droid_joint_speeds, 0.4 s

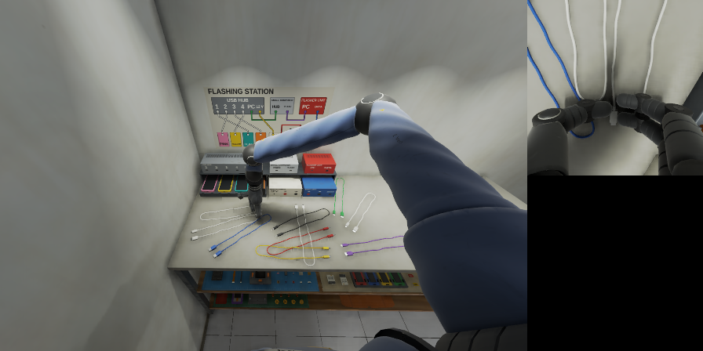R joints 94 23 -118 99 -63 -1 159, 735 -65 4, 0 0 -100, 99 11 0, 6, tips 0 -16 158, 15 11 159, -15 14 158. Torso joints 752. Base. Camera 142 -17 757, 75 -11 -65, -15 -99 0

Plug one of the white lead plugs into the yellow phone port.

[0.00, 0.00, 0.00, 0.00, 0.00, 0.00, 0.00, 0.84, 0.000, -0.004, 0.002, 0.000, 0.004, 0.000, 0.000, 0.011, 0.000, 0.000, 0.000, 0.000, 0.000]
